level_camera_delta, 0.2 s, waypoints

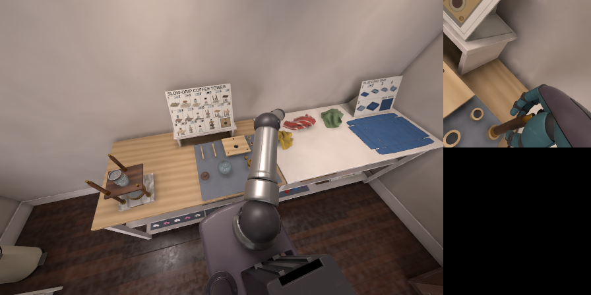R 275 801 782, 0 100 0, -44 0 90, 24, tips 15 27 125, 24 66 125, 6 67 125, -10 40 66, -21 39 59. Base. Camera 920, 0 80 60, 100 0 0

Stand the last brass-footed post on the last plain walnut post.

R500500500500500500489t500506500i500495500m500495500r499500500l500500500 B500500500
